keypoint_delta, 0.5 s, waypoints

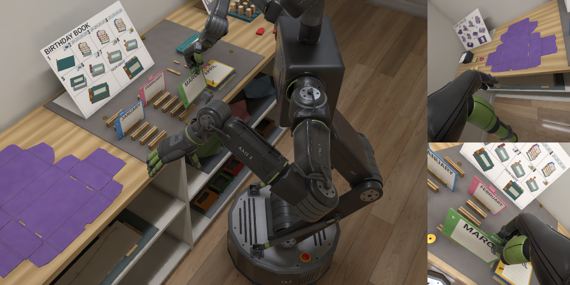R -83 1032 1346, 11 99 -7, -87 13 47, 0, tips 16 42 124, 22 53 126, 4 52 124, -13 51 121, -28 49 109. L -116 892 756, 0 100 1, 100 0 -1, 96, tips 15 12 123, 21 -106 124, 4 -106 125, -13 -107 122, -28 -104 102. Base. Camera 1990, -1 73 69, 100 2 0

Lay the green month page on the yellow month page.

R481518651607426431617448427t503531484i497478490m500493497r501497498l500500500 L500500500 B500500500
